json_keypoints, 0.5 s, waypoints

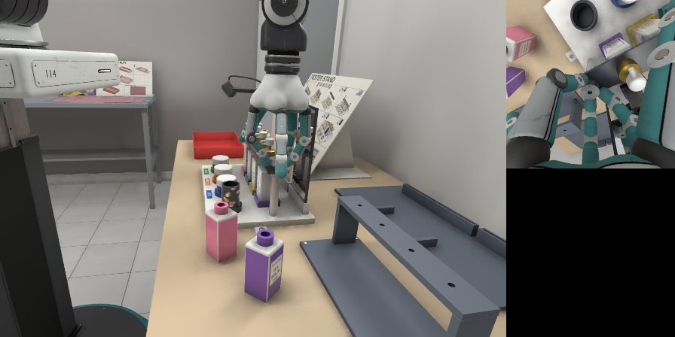R 580 -56 132, 0 0 -100, 94 35 0, 22, tips 0 -19 147, 111 -36 131, 11 15 147, -11 15 148, -113 -36 129. Base. Camera 568 -597 299, -5 94 -33, 100 7 3
{"arm": {"points": [579.9, -55.1, 251.9, 560.1, -62.9, 131.9, 599.3, -48.2, 131.8], "thumb": [0.0, -19.3, 147.1], "index": [110.7, -35.8, 131.2], "middle": [10.9, 14.9, 147.1], "ring": [-11.3, 15.4, 147.7], "little": [-112.6, -36.5, 129.3]}, "base": [0.0, 0.0, 0.000]}

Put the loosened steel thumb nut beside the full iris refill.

{"arm": {"points": [570.8, -71.0, 276.9, 558.6, -75.6, 156.9, 582.9, -66.8, 156.9], "thumb": [0.0, -8.8, 141.4], "index": [99.5, -32.0, 139.8], "middle": [5.9, 8.0, 142.7], "ring": [-4.5, 6.7, 141.9], "little": [-101.2, -32.6, 138.9]}, "base": [0.0, -0.1, 0.000]}
